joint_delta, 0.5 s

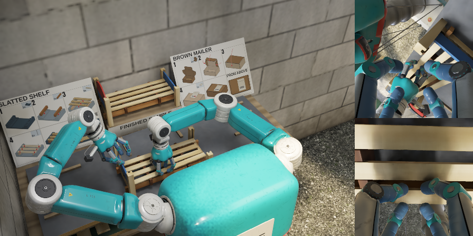R joints 101 10 -68 87 99 -93 -127, 331 94 102, -8 0 -100, -71 -70 6, 26, tips 0 -19 122, 21 0 123, 0 20 122, -20 0 123. L joints 113 91 -87 113 -32 88 124, 326 259 259, -28 -45 -85, 14 85 -50, 41, tips 0 27 123, 27 0 123, 0 -27 123, -27 0 123. Torso joints 350. Base. Camera -638 501 1293, 68 -33 -66, -45 -89 -2

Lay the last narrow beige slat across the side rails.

R490507505510499510509485t500511495i481500490m500482491r519500490 L500500500500500500500501t500500500i501500500m500500500r500500500
